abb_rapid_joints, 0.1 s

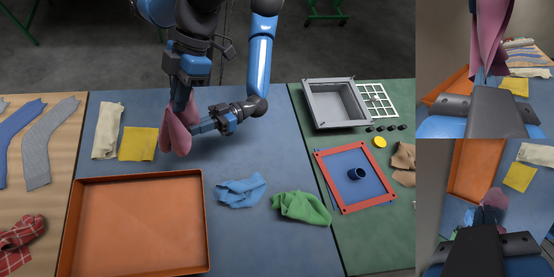R joints -35 14 114 -28 -112 79, 501 -39 336, 43 -24 -87, -80 -55 -25, 6. L joints -4 1 69 105 -65 -138, 502 -6 212, 43 -90 7, -82 -42 -39, 7. Torso joints 840. Base. Camera 738 10 704, -39 5 -92, 0 100 6
T_ROB_R: MoveAbsJ [-35.2,14.4,114.1,-28.5,-111.8,79.2], vmax, fine, tool0;
T_ROB_R: g_MoveTo 6.1;
T_ROB_L: MoveAbsJ [-3.7,0.9,68.7,105.0,-64.5,-137.9], vmax, fine, tool0;
T_ROB_L: g_MoveTo 6.6;
Set_torso [840.1];
Set_base [0.0,0.0,0.0];

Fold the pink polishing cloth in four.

T_ROB_R: MoveAbsJ [-35.1,14.3,114.2,-28.4,-111.8,79.2], vmax, fine, tool0;
T_ROB_R: g_MoveTo 0.0;
T_ROB_L: g_MoveTo 5.3;
